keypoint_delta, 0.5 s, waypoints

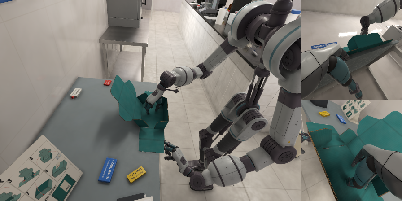R 71 772 837, 0 100 -1, -84 0 -54, 28, tips 21 24 153, 22 90 154, 9 54 93. L 155 879 601, -70 41 59, 31 91 -27, 85, tips 22 14 152, 22 -128 153, 9 -54 93. Base. Camera 1575, 5 63 78, 100 -8 0

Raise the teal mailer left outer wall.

R500508500505499504497500499t500500500i499504501m500500500 L496498499499495502502504499t500499501i500498500m500500500 B500500500
